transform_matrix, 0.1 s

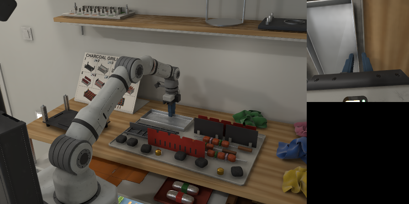R 761 81 887, 0 0 -100, 99 15 0, 21. Base. Camera -457 -775 1638, 71 57 -42, 62 -79 -3
matrix: -0.154 0.988 0.004 0.761 0.988 0.154 0.001 0.081 0.001 0.004 -1.000 0.887; gripper: 0.021
base: 0.000 0.000 0.000

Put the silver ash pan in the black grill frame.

matrix: -0.153 0.988 0.005 0.761 0.988 0.153 0.001 0.081 0.000 0.005 -1.000 0.888; gripper: 0.000
